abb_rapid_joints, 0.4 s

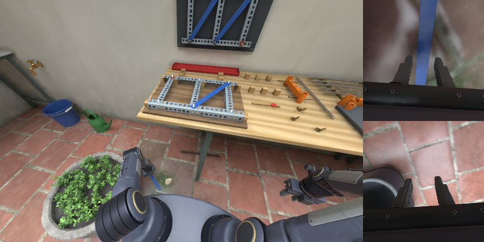R joints 22 15 -27 119 -12 33 -26, 276 -447 543, 0 0 -100, -21 -98 0, 38. L joints 39 110 -13 43 -16 17 32, 392 376 34, 0 0 -100, 77 -64 0, 38. Torso joints 181. Base. Camera 50 16 1195, 67 14 -73, 20 -98 0
T_ROB_R: MoveAbsJ [22.3,14.7,-26.6,119.5,-12.2,32.9,-25.8], vmax, fine, tool0;
T_ROB_R: g_MoveTo 38.3;
T_ROB_L: MoveAbsJ [38.6,109.7,-13.0,42.8,-15.8,16.6,32.2], vmax, fine, tool0;
T_ROB_L: g_MoveTo 38.0;
Set_torso [181.0];
Set_base [0.0,0.0,0.0];

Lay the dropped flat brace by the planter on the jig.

T_ROB_R: MoveAbsJ [22.3,14.8,-26.6,119.5,-12.3,32.9,-25.8], vmax, fine, tool0;
T_ROB_L: MoveAbsJ [41.0,115.7,-12.2,32.6,-15.9,20.5,30.3], vmax, fine, tool0;
